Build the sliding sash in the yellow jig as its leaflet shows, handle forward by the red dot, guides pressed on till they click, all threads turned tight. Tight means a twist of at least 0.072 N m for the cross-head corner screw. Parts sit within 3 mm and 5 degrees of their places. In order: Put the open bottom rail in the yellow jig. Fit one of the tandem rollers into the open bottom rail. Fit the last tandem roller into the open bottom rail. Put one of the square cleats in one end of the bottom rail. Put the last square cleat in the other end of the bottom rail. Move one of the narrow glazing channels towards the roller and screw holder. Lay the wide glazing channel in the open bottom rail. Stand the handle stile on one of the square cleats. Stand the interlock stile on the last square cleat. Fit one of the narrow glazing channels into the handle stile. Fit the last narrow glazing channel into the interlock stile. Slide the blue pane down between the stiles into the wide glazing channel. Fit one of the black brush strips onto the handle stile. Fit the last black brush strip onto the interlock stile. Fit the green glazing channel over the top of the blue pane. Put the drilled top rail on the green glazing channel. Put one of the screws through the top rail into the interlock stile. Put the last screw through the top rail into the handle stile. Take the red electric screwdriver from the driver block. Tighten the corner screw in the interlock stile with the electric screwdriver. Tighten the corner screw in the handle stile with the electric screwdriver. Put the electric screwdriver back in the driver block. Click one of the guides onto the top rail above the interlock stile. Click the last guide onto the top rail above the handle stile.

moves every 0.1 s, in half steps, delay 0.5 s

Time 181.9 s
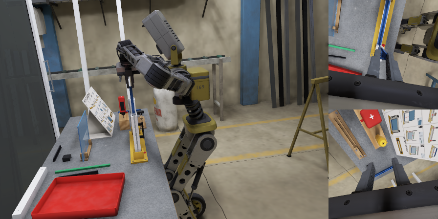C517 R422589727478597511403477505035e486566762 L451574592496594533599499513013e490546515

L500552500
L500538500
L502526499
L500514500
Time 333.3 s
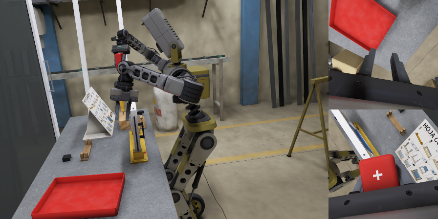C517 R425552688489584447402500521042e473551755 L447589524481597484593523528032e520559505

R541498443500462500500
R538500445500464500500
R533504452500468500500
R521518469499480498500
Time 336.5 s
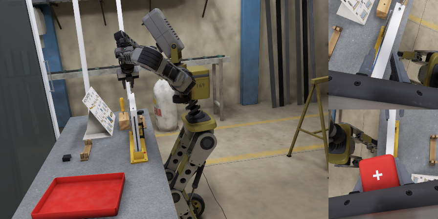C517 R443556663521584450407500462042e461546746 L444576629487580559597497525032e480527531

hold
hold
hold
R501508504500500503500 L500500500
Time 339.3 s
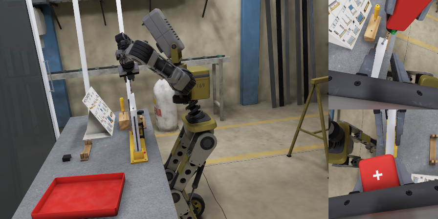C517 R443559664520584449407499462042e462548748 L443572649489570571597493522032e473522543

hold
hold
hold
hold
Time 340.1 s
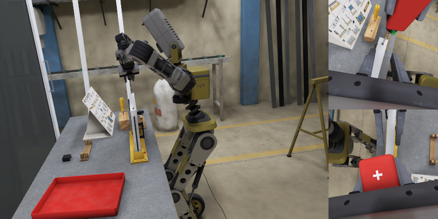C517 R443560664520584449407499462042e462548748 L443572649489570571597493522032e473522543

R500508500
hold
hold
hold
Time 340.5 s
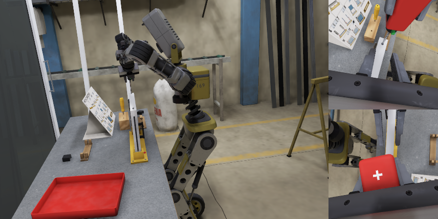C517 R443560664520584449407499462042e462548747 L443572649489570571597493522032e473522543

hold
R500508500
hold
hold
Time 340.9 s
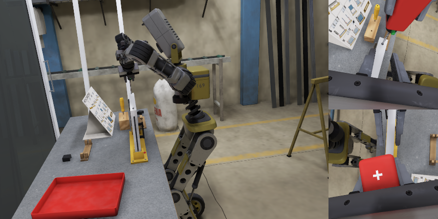C517 R443560664520584449407499462042e462548748 L443572649489570571597493522032e473522543

hold
R497510500
hold
hold
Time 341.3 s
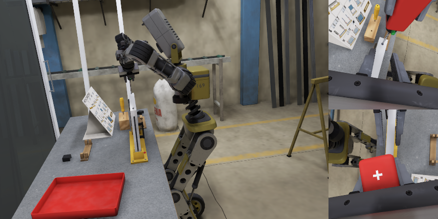C517 R443560664520584449408499462042e462548748 L443572649489570571597493522032e473522543

hold
hold
hold
hold
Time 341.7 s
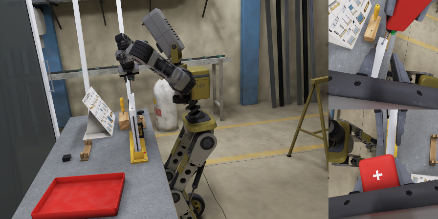C517 R443560663520584450408499460042e462548747 L443572649489569571597493522032e473522543

hold
hold
hold
hold
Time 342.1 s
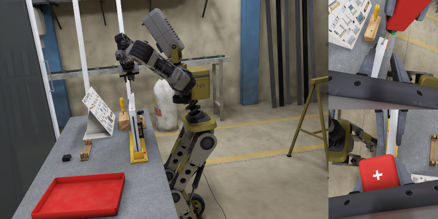C517 R443560664521584450408499460042e462548747 L443572649489570571597493522032e473522543

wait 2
R500504500500500500500
R500500500500494500500
R500500500500490500500
R500500500500490500500
R500500500500494500500
hold
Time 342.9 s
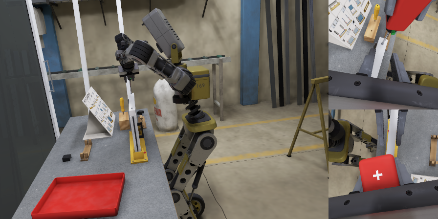C517 R443560664521584450409499459042e462548747 L443572649489570571597493522032e473522543

hold
L501506470494500499500
L502510439487498500500
L502514411480496501500
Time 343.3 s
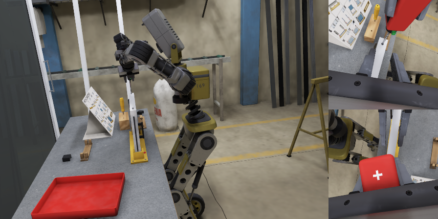C517 R443560664524584451411499454042e460548746 L443572649489570571597493522032e473522543

R500496500 L504518395476496502500
R500478500 L505518387476498502500e556510446
R501460492 L503518384474498503500
R506464457500496500500 L503518384473496502500
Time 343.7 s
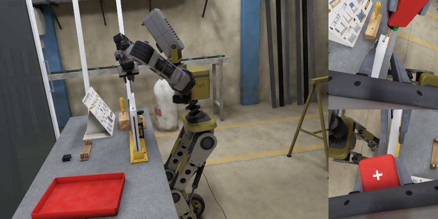C517 R443560664525584451411499454042e460548746 L443573643488573568597494523032e476523539

R511478419500494500500e462462448 L503518384473496502500
R514490398500494500500e458460436 L504518382473496502500
R515494392500494500500e457462426 L504518382474496500500
R515494392500494500500e460466419 L506516384474496500500
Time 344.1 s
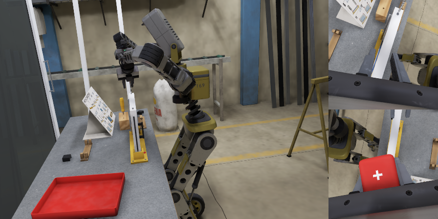C517 R443556663524584451411499454042e459546745 L444577619485583554596500526032e487526527

R513496390500494500500e463468414 L503516384473496502500
R513496390500494500500e469470409 L504516382472496500500
R513496390499494498500e475474407 L504516382473496499500e535548474
R513494390497494500500 L504514382473496499500e532550476
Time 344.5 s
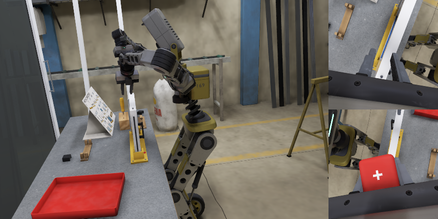C517 R446553643527584453414499449042e450538731 L445580594483591537596507529032e499532517

R513494390498496501500 L504516382472496500500e532550479
R513494390500496500500 L503514384473496502500e530550483
R515496392500494500500 L503514384474496500500e528546487
R513498396498494501500 L503514384473496499500
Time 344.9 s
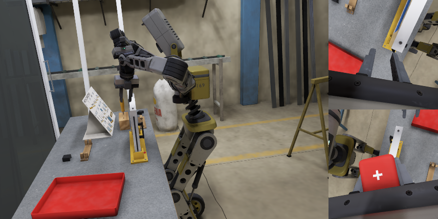C517 R449552619530584455416500445042e443531711 L446584569481596519595513529032e508541510

R510500409498496501500 L503512391474496500500
R507514442497498500500 L504508414480496501500
R502528475 L503506441484498500500
R497522497 L499502470
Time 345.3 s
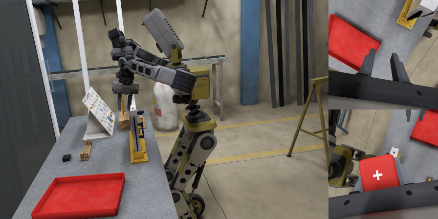C517 R452551596532584457419501441042e442527688 L446587544481598500594518529032e515552507

R497506503500500500500 L500500490
hold
hold
R500498500 L503494516508496501500
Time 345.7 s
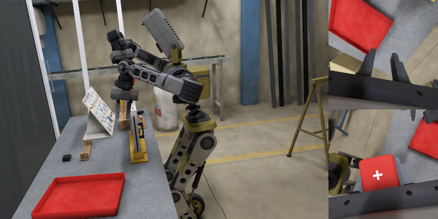C517 R454555582533584457420500440042e443529675 L447589525481597485593523528032e520559505

L508490532517496502500
L513484547525494502500
L516482557534492503500
L517480561537492504500
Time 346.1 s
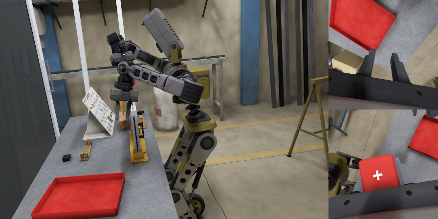C517 R454556582533584457420500440042e443529675 L447589524481597484593523528032e520559505

L517480561537494504500
L517480561537494504500
L517478561537492504500
L517476561537492504500
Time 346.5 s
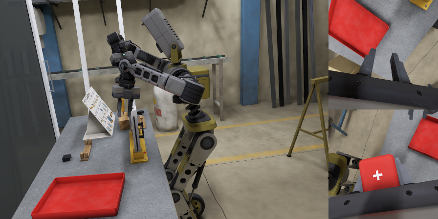C517 R454556582533584457420500440042e443529675 L450586533480598501591518536032e521560505

L516476560536494506500
L516478560536494506500
L517476558536492506500
L516476557535492505500
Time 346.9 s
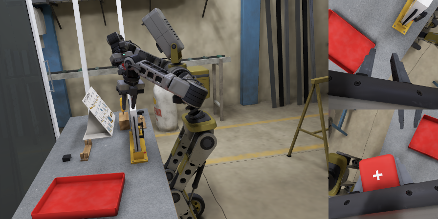C517 R454556582533584457420500440042e443529675 L453582547476594526589510545032e524564505

L515478553532494505500
L510482541525496505500
L507486528518496503500
L504494515510498502500
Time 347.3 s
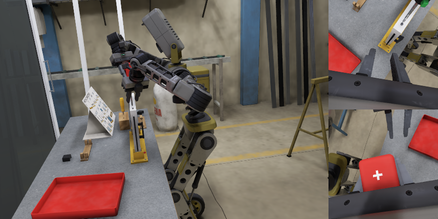C517 R454556582533584457420500440042e443529675 L457576560470582548586501551032e528569505

L501498504
hold
hold
R501508502
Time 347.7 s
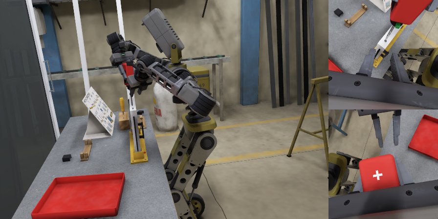C517 R454556582533584457420500440042e443529675 L459572569466571562584493554032e531573506

R503516503
R500518503
R498514501
R500510500
hold
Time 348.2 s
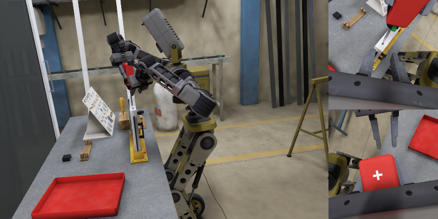C517 R454556582533584457420500440042e442529675 L460572569465570563584493554032e532574506

hold
hold
hold
hold
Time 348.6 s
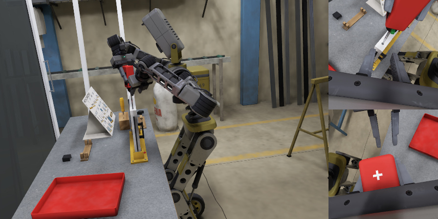C517 R454559582533584456420500440042e441530676 L460572569465570563584493554032e532574506

hold
hold
hold
hold
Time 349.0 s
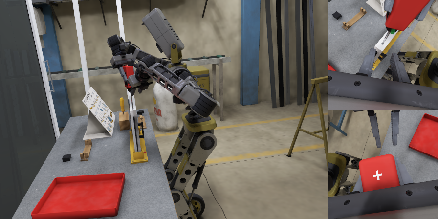C517 R454559582533584456420500440042e441530676 L460572569465570563584493554032e532574506

hold
hold
hold
hold
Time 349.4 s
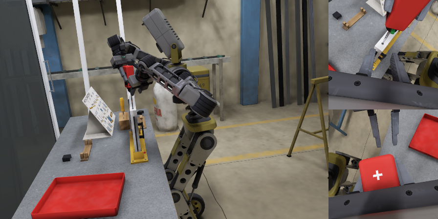C517 R454559582533584456420500440042e441530676 L460572569465570563584493554032e532574506

hold
R500510500
hold
hold
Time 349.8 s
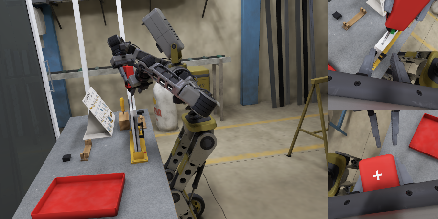C517 R454559582533584456420500440042e441530676 L460572569465570563584493554032e532574506

hold
hold
hold
hold
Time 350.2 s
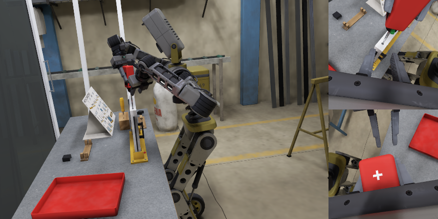C517 R454559583533584456420499440042e441530676 L460572569465570563584493554032e532574506

R500508497
hold
hold
R500508500
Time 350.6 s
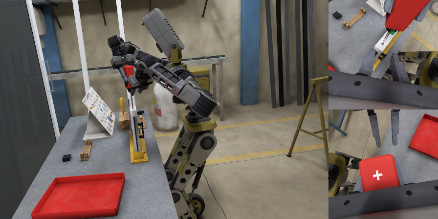C517 R454559583533584456420500440042e441531677 L460572569465570563584493554032e532574506

hold
hold
hold
hold
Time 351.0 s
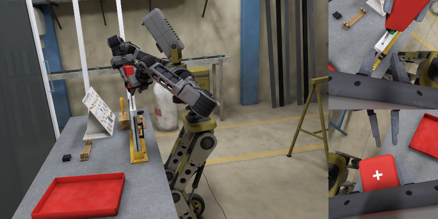C517 R454559582533584456420500440042e441531676 L460572569465570563584493554032e532574506

hold
hold
hold
hold
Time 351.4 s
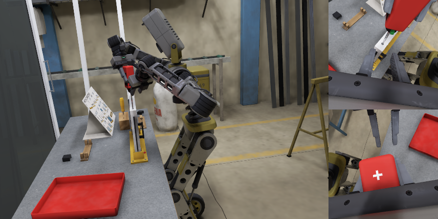C517 R454559582533584456420500440042e441531676 L460572569465570563584493554032e532574506

R500508500
hold
hold
hold
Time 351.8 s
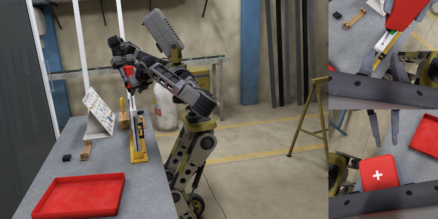C517 R454559582533584456420500440042e441531676 L460572569465570563584493554032e532574506

hold
hold
R500508497
hold
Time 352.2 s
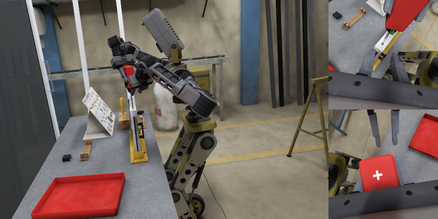C517 R454560583533584456420500440042e441531677 L460572569465570563584493554032e532574506

hold
R500508500
hold
hold
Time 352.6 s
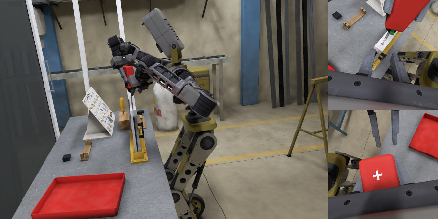C517 R454560583533584456420500440042e441531676 L460572569465570563584493554032e532574506

hold
hold
hold
hold
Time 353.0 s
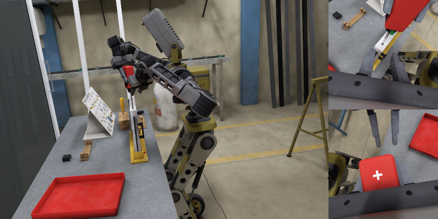C517 R454560582533584456420500440042e441531676 L460572569465570563584493554032e532574506

hold
hold
hold
hold
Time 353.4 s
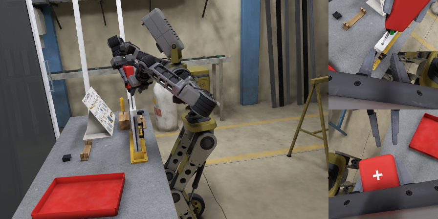C517 R454560582533584456420500440042e441531676 L460572569465570563584493554032e532574506

hold
hold
hold
hold
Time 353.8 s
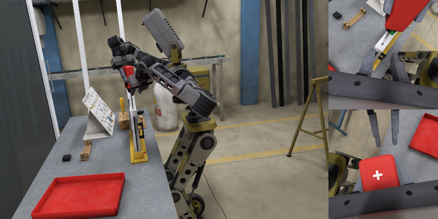C517 R454560582533584456420500440042e441531676 L460572569465570563584493554032e532574506

R499508498
hold
hold
hold
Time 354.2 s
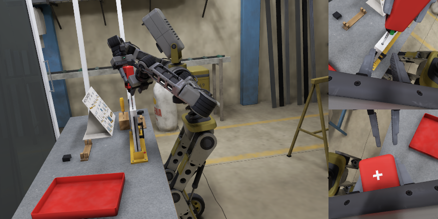C517 R454560582533584456420500439042e441531676 L460572569465570563584493554032e532574506

hold
hold
hold
hold
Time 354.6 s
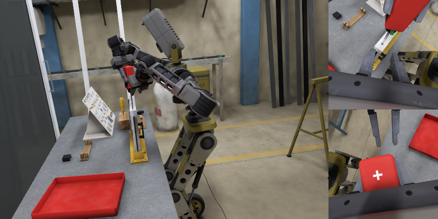C517 R454560582533584457421499439042e441531676 L460572569465570563584493554032e532574506

hold
hold
hold
hold
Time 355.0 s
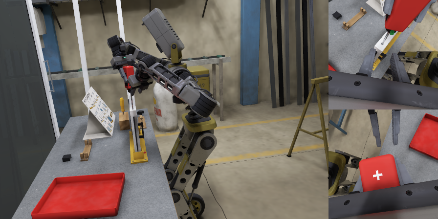C517 R454560582533584457421499438042e441531676 L460572569465570563584493554032e532574506

R500504500502498499500
R500500500502492499500
R500500500502490499500
R501500502500490500500
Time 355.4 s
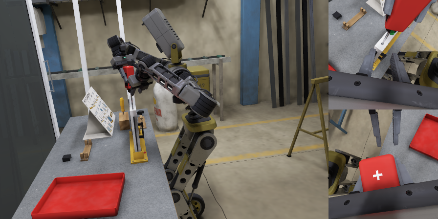C517 R454560582533584457422499438042e441531676 L460572569465570563584493554032e532574506

R501500502500494500500
hold
hold
R501478502
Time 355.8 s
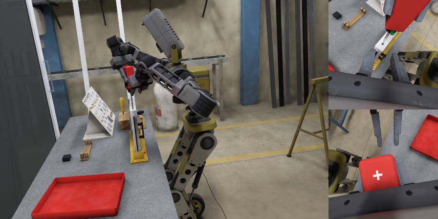C517 R454560582536584459425500434042e441532674 L460572569465570563584493554032e532574506

R499460508500502500500
R490464535500514500500
R477482563500528500500e498480582
R471490581500534500500e501482605
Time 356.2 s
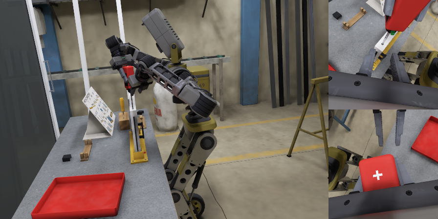C517 R454560583537584460426500432042e441532674 L460572569465570563584493554032e532574506

R470494587500536500500e507488609
R470498587500538500500e512494606
R470500587500536500500e519498601
R472498585500534500500e525500593
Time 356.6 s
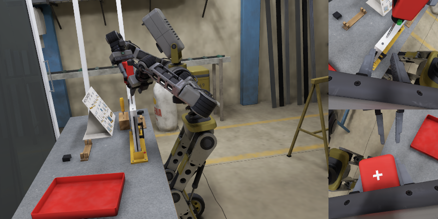C517 R452554590532584456420500441042e442529682 L460572569465570563584493554032e532574506

R474498578502534499500e529502582
R477498566502528499500e526504566
R480498558500524500500e526504556 L500500500
R478498565501528502500
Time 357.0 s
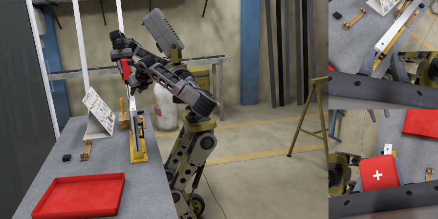C517 R446553608519584449406500465042e444527706 L460572569465570563584493554032e532574506

R474498578501532502500
R470498587500536500500
R470498589500536500500
R470498589500536500500
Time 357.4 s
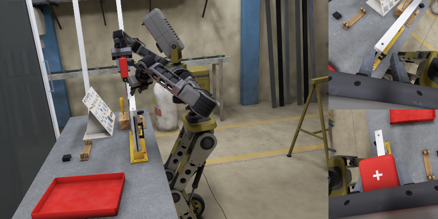C517 R440553624508584446401500487042e450528721 L459572569465570563584493554032e532574506

R470500589500538500500e549522556
R470502589502538499500
R473506587502536499500 L500500497
R474516581500536500500 L496506485492502499500
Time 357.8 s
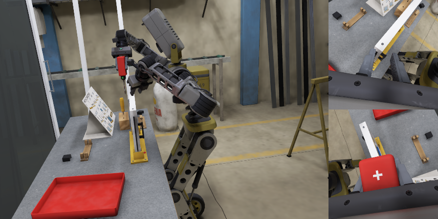C517 R434553642493584446401500513042e459532736 L459572569465570563584493554032e532574506

R475524577501538502500 L491514471482504497500
R476536572501538502500 L487520456472506494500
R478548565502538499500 L487524446468508493500
R479560559502536499500 L486524442465508492500
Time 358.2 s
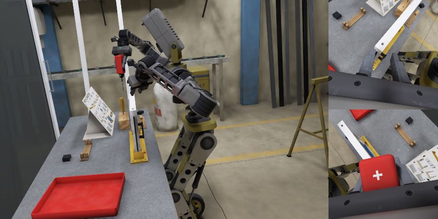C517 R428554661479584450408500540042e468538748 L460572569465570563584493554032e532574506

R483568555500536500500 L484524440464506494500
R484574552500538500500 L484524440463506496500
R485576551500538500500 L484522440463508496500
R487576550500536500500 L483522439464508494500
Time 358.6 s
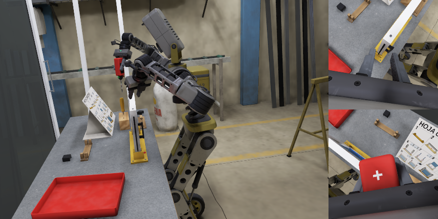C517 R423562677465584458423500564042e476547755 L457576560470581550586500551032e529569505

R485576551500536500500 L483522439464506494500
R485576551500538500500 L484522440463506496500
R487576550500538500500 L483520439465508498500
R488572546500534500500 L484518440465508498500
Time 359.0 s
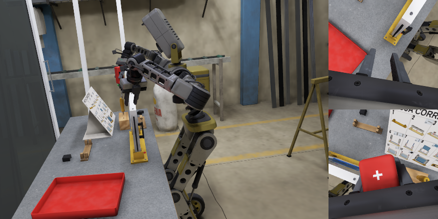C517 R419578689455584469444500583042e483558760 L454581547476593528589509545032e525564505

R490568542502528499500 L485518445467506498500
R495558525502518499500 L488514458473504499500
R498542510500508500500 L491508471480504498500e496492501
R501522502 L496504485e498490501
